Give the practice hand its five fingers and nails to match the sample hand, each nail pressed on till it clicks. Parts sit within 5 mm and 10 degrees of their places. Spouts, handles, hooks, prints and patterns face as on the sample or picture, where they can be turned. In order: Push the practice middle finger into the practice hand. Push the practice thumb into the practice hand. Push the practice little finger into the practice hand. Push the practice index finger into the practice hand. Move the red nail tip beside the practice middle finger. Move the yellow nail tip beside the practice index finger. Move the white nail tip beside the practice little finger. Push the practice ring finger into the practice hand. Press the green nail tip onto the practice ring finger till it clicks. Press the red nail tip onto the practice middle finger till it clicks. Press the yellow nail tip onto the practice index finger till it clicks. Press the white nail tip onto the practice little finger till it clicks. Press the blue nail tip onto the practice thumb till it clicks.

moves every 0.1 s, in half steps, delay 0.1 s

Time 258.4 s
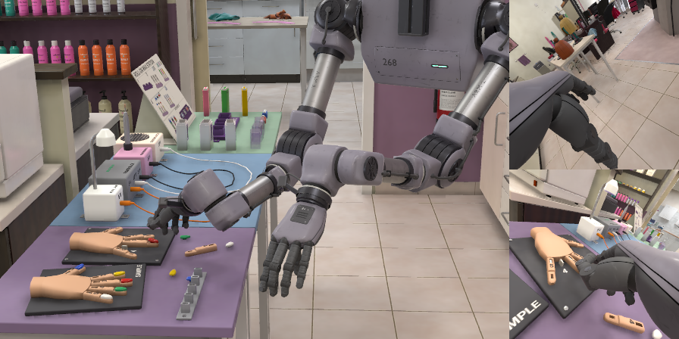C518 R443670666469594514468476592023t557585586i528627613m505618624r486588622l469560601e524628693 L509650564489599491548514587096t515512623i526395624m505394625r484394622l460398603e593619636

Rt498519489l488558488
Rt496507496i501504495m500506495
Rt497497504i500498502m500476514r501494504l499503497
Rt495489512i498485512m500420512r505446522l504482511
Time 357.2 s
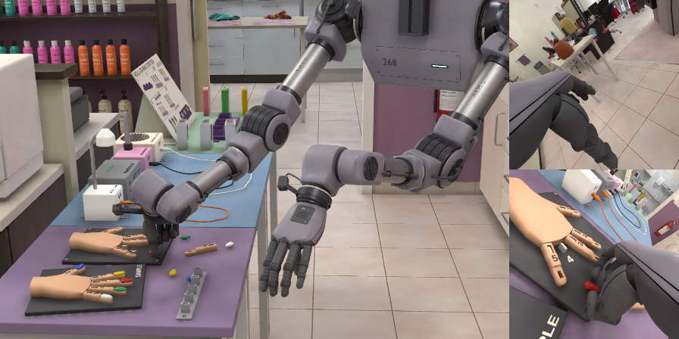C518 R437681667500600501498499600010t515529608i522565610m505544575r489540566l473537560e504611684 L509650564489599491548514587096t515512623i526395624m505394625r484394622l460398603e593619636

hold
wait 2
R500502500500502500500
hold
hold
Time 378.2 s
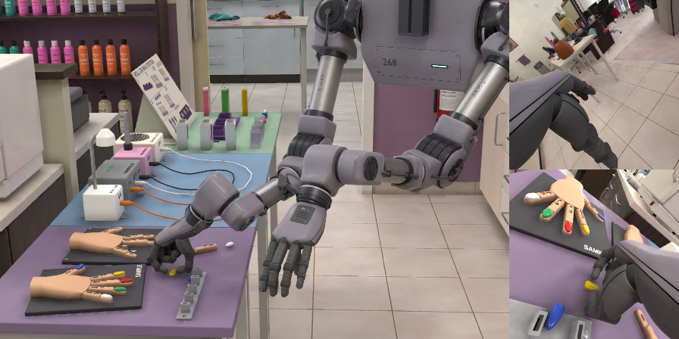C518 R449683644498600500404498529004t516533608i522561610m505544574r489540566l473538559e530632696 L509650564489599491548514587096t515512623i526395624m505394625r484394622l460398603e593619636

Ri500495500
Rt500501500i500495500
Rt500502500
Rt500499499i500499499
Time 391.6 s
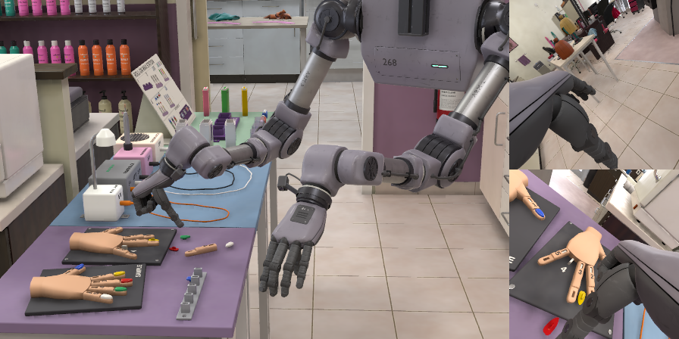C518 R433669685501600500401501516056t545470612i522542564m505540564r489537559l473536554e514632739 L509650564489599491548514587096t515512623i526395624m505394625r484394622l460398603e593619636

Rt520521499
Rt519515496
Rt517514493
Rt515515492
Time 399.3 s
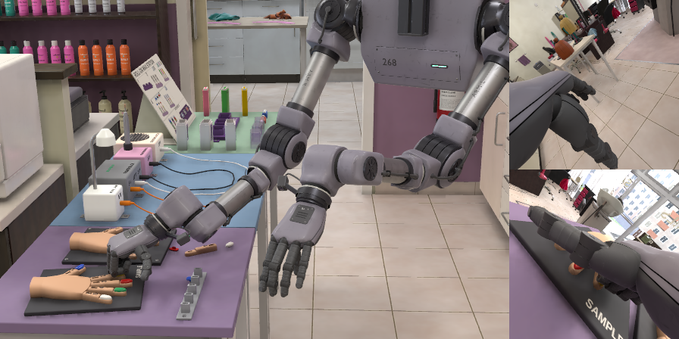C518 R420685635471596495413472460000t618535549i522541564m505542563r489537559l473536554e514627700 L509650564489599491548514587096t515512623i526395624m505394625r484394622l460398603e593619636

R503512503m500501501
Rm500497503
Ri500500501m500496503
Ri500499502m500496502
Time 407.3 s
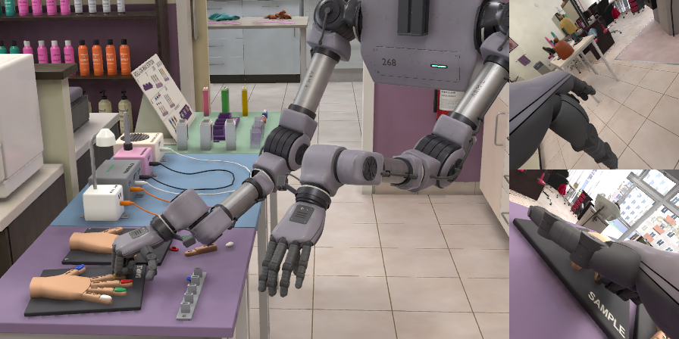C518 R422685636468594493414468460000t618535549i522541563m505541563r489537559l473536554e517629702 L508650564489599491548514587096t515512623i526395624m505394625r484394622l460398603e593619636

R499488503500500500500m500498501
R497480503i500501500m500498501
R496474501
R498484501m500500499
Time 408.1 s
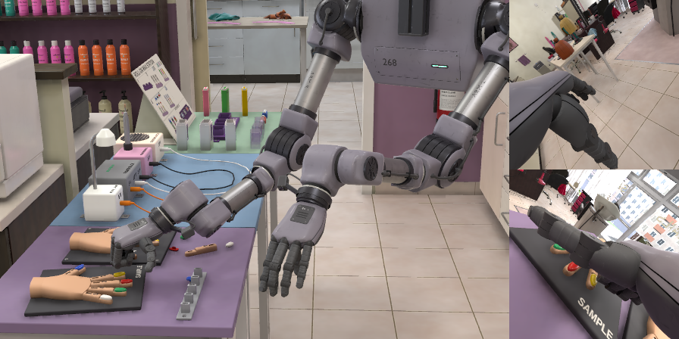C518 R422681637468595493414468460000t618535549i522541564m505540564r489537559l473536554e517630704 L509650564489599491548514587096t515512623i526395624m505394625r484394622l460398603e593619636

R504470518502504499500
R506474546499512498500
R510486579500518500500
R513494601500522500500
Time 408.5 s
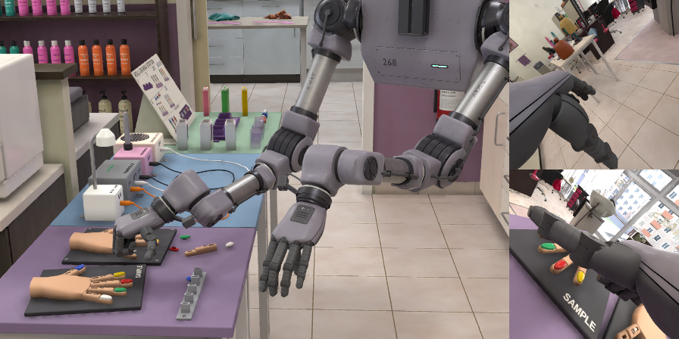C518 R423676646468595496411469467000t618535549i522541564m505540564r489537559l473536554e520633712 L509650564489599491548514587096t515512623i526395624m505394625r484394622l460398603e593619636

R516498610502526499500
R516500608502528499500
R515502606500526500500
R513508601500524500500
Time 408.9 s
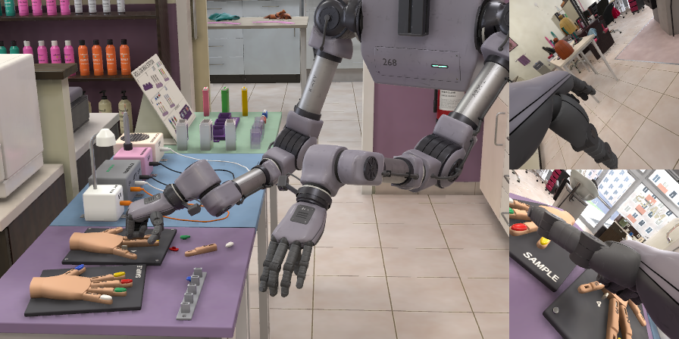C518 R427676670468595502406469485000t618535549i522541564m505540564r489537559l473536554e524636730 L509650564489599491548513587096t515512623i526395624m505394625r484394622l460398603e593619636

R510516585502520499500
R507526548502512499500
R504530518
R501522504
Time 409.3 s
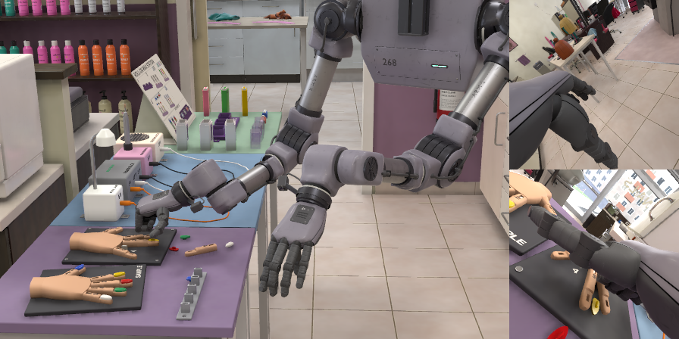C518 R429680682469595505405469494000t618535549i522541564m505540564r489537559l473536554e525636739 L509650564489599491548514587096t515512623i526395624m505394625r484394622l460398603e593619636

hold
hold
hold
R499500498500502500500
R500500500
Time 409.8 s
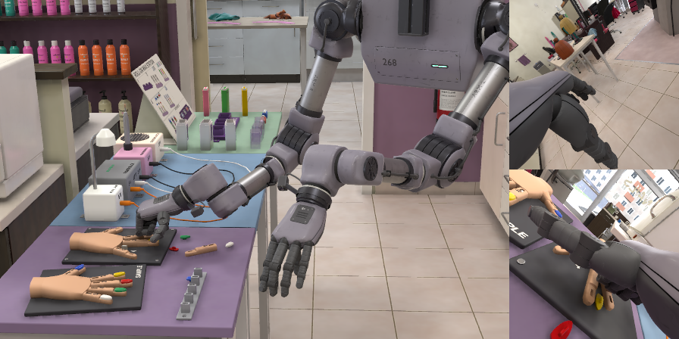C518 R429682683469595506405469494000t618535549i522541564m505540564r489537559l473536554e525636738 L509650564489599491548514587096t515512623i526395624m505394625r484394622l460398603e593619636

R497502499501504502500
R492508494501508502500
R491512492500510500500
R494512494
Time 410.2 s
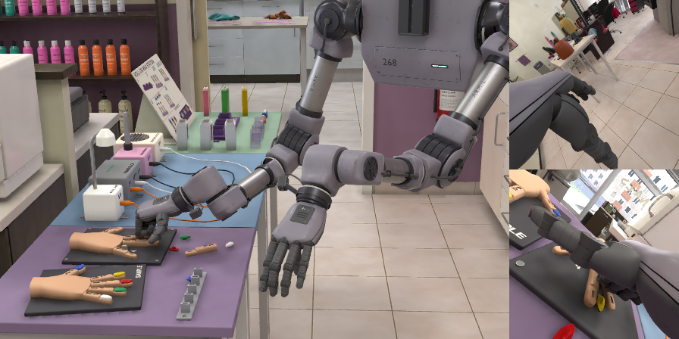C518 R428683682469595507405469498000t618535549i522541564m505540564r489537559l473536554e525636735 L509650564489599491548514587096t515512623i526395624m505394625r484394622l460398603e593619636

R497510499501502502500
hold
hold
hold
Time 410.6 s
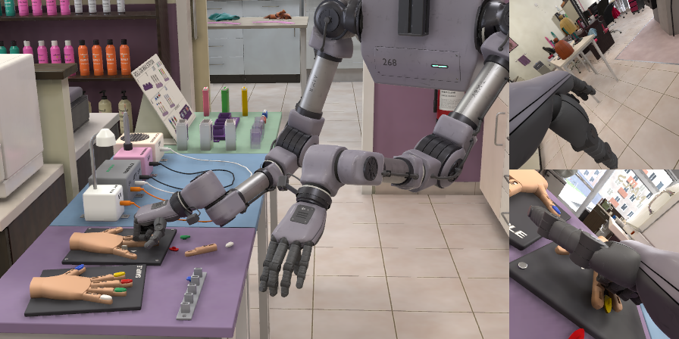C518 R427684682468594508405468500000t618535549i522541564m505540564r489537559l473536554e525636734 L509650564489599491548514587096t515512623i526395624m505394625r484394622l460398603e593619636

R499504498497500499500
R500508500
hold
Rm500500501
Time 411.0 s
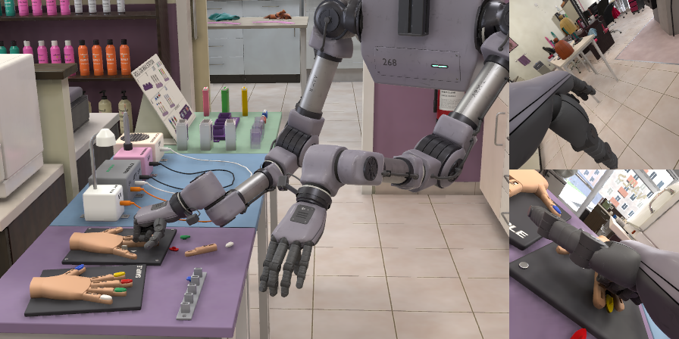C518 R427685681468595507405468500000t618535549i522541564m505540563r489537559l473536554e525636734 L509650564489599491548514587096t515512623i526395624m505394625r484394622l460398603e593619636

Rm500499502
Rm500499503
Rm500499503
R502508499m500500503
R504512501m500501503
R504512501
Rm500501504
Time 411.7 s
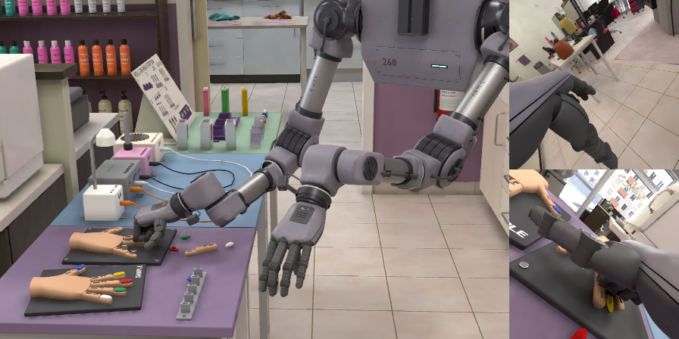C518 R427685681468595507405468500000t618535549i522542564m505541563r489537559l473536554e525636734 L509650564489599491548514587096t515512623i526395624m505394625r484394622l460398603e593619636

hold
Ri500501499
Rm500499504
R498512501
R494512500m500498504
Rm500498505
Rm500499506
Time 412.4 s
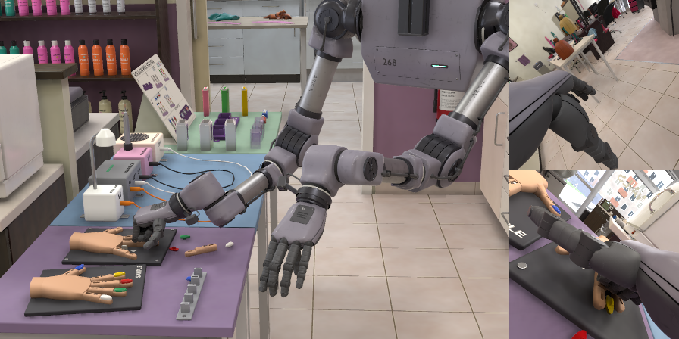C518 R426685681468594507405468500000t618535549i522542563m505539563r489537559l473536554e524636733 L509650564489599491548514587096t515512623i526395624m505394625r484394622l460398603e593619636

Rm500500507
Rm500502507
R500510500m500503508
R496510499m500504507
R491510499m500504507
Ri500499501m500502505
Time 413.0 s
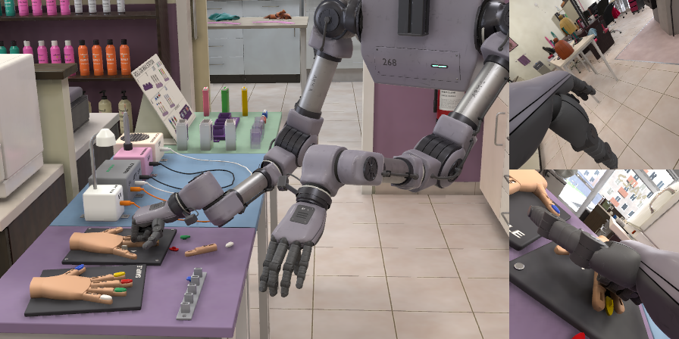C518 R425685682468595507405468500000t618535549i522542563m505542565r489537559l473536554e523636733 L509650564489599491548513587096t515512623i526395624m505394625r484394622l460398603e593619636

R499510496m500499504
Ri500499502m500496501
Ri500499503m500494499
Rm500493497
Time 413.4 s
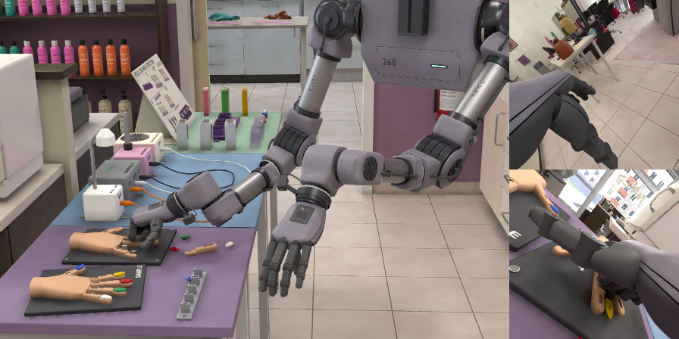C518 R424685682468595507405468500000t618535549i522541563m505540565r489537559l473536554e523636733 L508650564489599491548514587096t515512623i526395624m505394625r484394622l460398603e593619636

R501512496i500500503m500495496
R499512496i500501502m500498497
Ri500502502m500504499
Ri500503502m500507503
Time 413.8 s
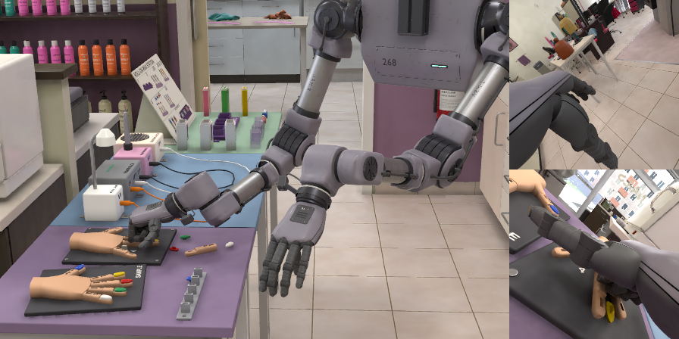C518 R424685681468595507405468500000t618535549i522542563m505536561r489537559l473536554e522636733 L509650564489599491548514587096t515512623i526395624m505394625r484394622l460398603e593619636

Rm500507503
Rm500507504
R499508498i500498501m500505505
R501498497499500496500i500496500m500502507
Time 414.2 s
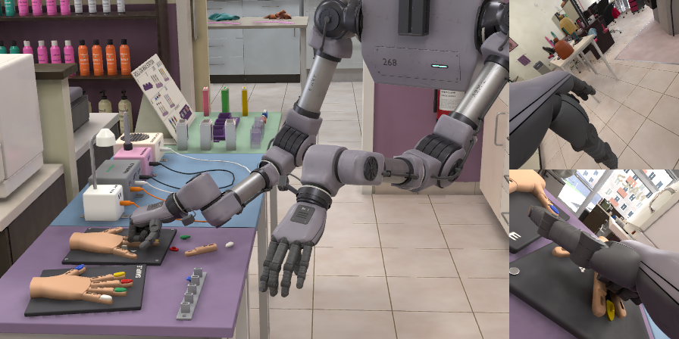C518 R424685681468594507405468501000t618535549i522544564m505545564r489537559l473536554e523636733 L509650564489599491548514587096t515512623i526395624m505394625r484394622l460398603e593619636

R506484500498500494500i499495500m500497505
R517462501495502485500i500497499m500495501
R525446498491502478500i500501499m500495497
R526446496491500478500m500497496
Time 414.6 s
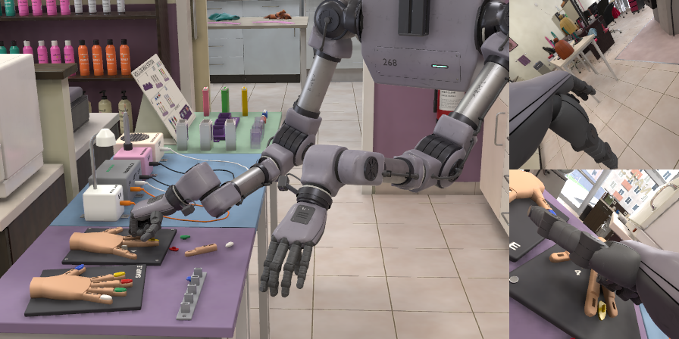C518 R428678681477597502403477503000t618535549i521539563m505541567r489537559l473536554e522635736 L509650564489599491548514587096t515512623i526395624m505394625r484394622l460398603e593619636

R523460499494500481500i500502500m500499497
R515480500498500488500
R504492499m500501499
hold
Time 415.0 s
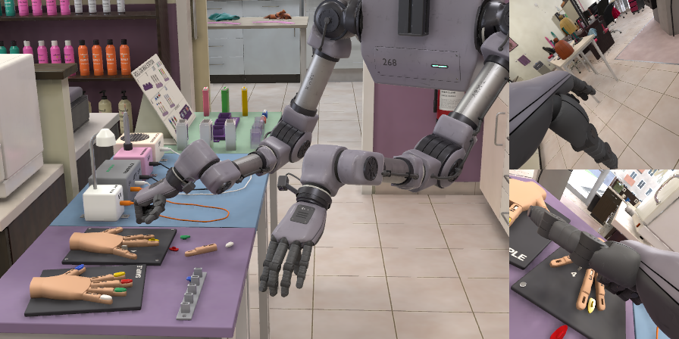C518 R431673681486599500401486503000t618535549i522541563m505540564r489537559l473536554e520634738 L509650564489599491548514587096t515512623i526395624m505394625r484394622l460398603e593619636

hold
hold
Rt497492513i499495512m500500501
Rt484475539i499501541m500501504r500501501l500500501
Rt460464557i501530559m500502507r500501504l500500502
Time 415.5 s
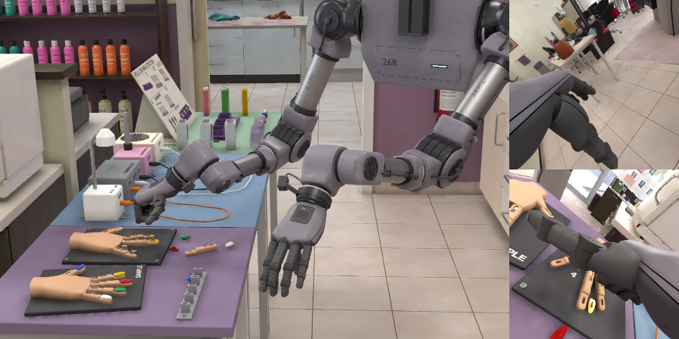C518 R431673681486599500401486503000t614525565i521535580m505541565r489537559l473536554e520634738 L509650564489599491548514587096t515512623i526395624m505394625r484394622l460398603e593619636

Rt432465555i505563546m500501507r500502506l500501504
Rt415477536i505561519m500501506r500502506l500501504
Rt439489515m500502504l500501503
Ri501513497
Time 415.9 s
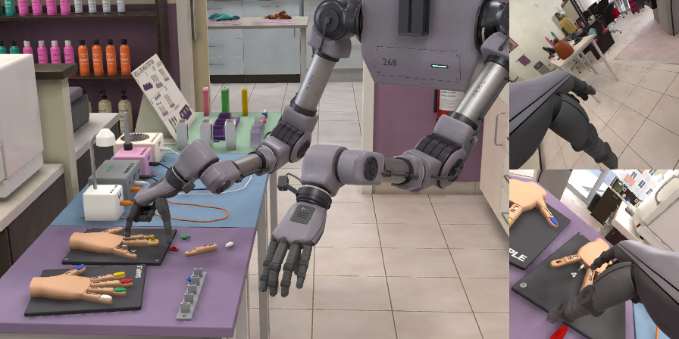C518 R431673681486599500401486503069t526488623i525601626m505542573r489540566l473537559e520634738 L509650564489599491548514587096t515512623i526395624m505394625r484394622l460398603e593619636

Rt489500500
hold
R511500501499504498500t497509501i499493501
R528500502499510498500t499512501i499489501
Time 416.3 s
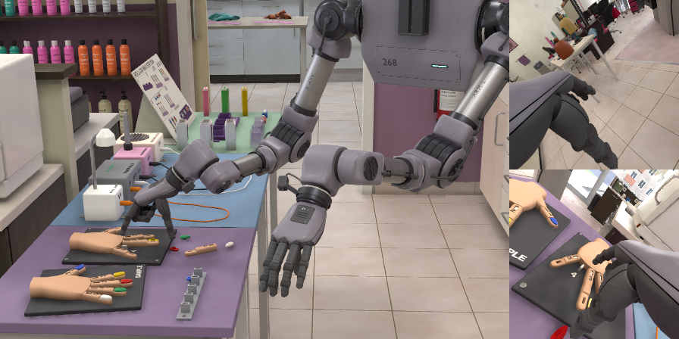C518 R432673681487599500401487504068t515490624i526603625m505544574r489540566l473538559e521634738 L509650564489599491548514587096t515512623i526395624m505394625r484394622l460398603e593619636

R551502503499520496500t500511501i499488501
R576502503500532494500t500509499i499490497
R598504504500542494500t500509495i499490493
R610504503498546492500t500510490i499490489
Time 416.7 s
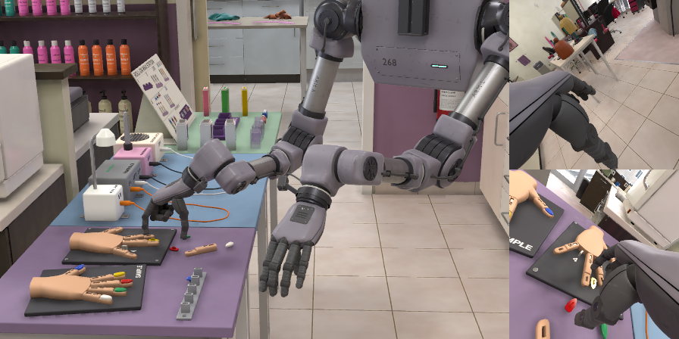C518 R448673681490600502404490526045t515505623i524586622m505544574r489540566l473538559e532638734 L509650564489599491548514587096t515512623i526395624m505394625r484394622l460398603e593619636

R615504505498548492500t500510486i499491487
R615504505498548492500t500510489i499491491
R606506504497544490500t500510494i499491496
R595510503498538492500t500510498i499490499
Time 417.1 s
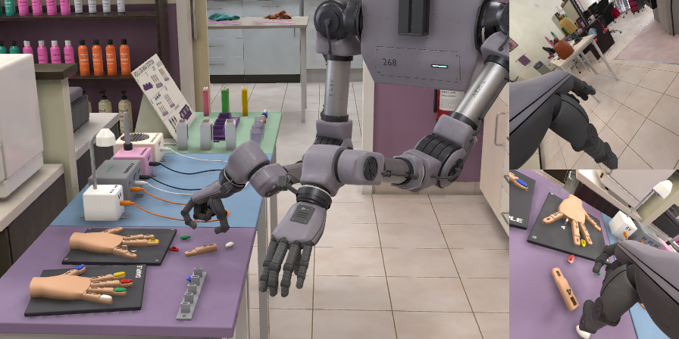C518 R472674682496600501418496557026t515518609i523574610m505544574r489540566l473538559e551641725 L509650564489599491548513587096t515512623i526395624m505394625r484394622l460398603e593619636

R570518503498530494500i499495500
R542526501499518496500i499495500
R515522501t500501500i499496500
R504512501
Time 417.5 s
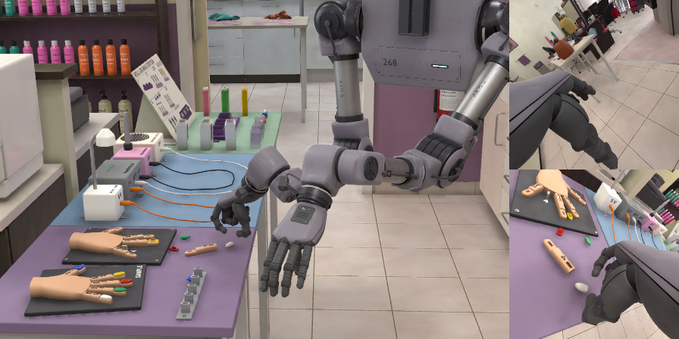C518 R483678683499600500428499569015t515525609i523566610m505544574r489540566l473538559e560640722 L509650564489599491548514587096t515512623i526395624m505394625r484394622l460398603e593619636

Rt500502500
Rt500503500
Rt500500499i500499500
R496506499t501503498i500495498m500500499r500500499
R487514498t500502500i500499500m500500501r500501500
